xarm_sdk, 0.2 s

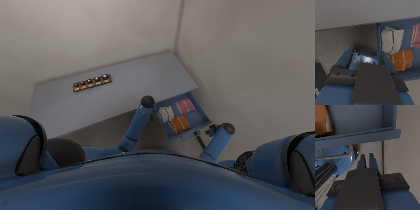R 352 -392 736, 18 10 -98, 47 -88 0, 14. L 456 80 867, 25 2 -97, 13 -99 1, 81. Base. Camera 97 4 1586, 50 3 -87, 6 -100 0
right.set_servo_cartesian([351.9, -391.9, 736.3, -179.9, -11.8, 28.2])
right.set_gripper_position(122)
left.set_servo_cartesian([456.4, 80.4, 866.7, 179.5, -14.8, 7.6])
left.set_gripper_position(730)
base.move(0.0, 0.0, 0.0)

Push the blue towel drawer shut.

right.set_servo_cartesian([351.9, -392.0, 736.4, -180.0, -11.8, 28.2])
left.set_servo_cartesian([457.3, 135.3, 868.3, 179.8, -14.7, 4.0])
